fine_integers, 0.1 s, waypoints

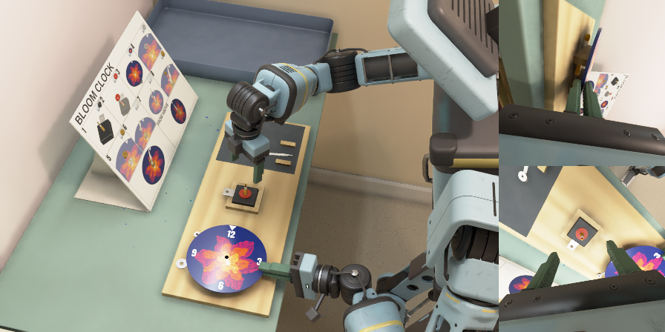R 502 -64 939, 0 0 -100, -78 63 0, 80. L 404 148 846, 97 -10 -21, 21 -2 98, 6. Base. Camera 301 901 2031, 13 -66 -74, -97 -23 3
50178,-6430,93858,13500,-28336,-56,7992,40442,14785,84552,14155,12825,10350,628,0,0,0

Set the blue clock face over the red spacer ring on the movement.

50268,-6436,93819,13561,-28453,-137,7992,40347,14736,84568,14234,12808,10404,0,6,-38,7
